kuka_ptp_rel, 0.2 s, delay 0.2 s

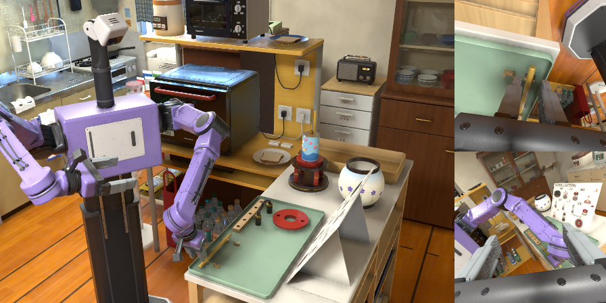R joints 138 28 24 78 75 -98 116, 546 -102 437, -17 97 -15, 96 13 -24, 94. L joints 102 7 49 71 84 100 -35, 514 118 71, -22 35 -91, -84 -54 -1, 28. Torso joints 818. Base. Camera 1677 -392 1000, -80 43 -41, 48 88 -2

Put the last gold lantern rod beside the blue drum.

; hold
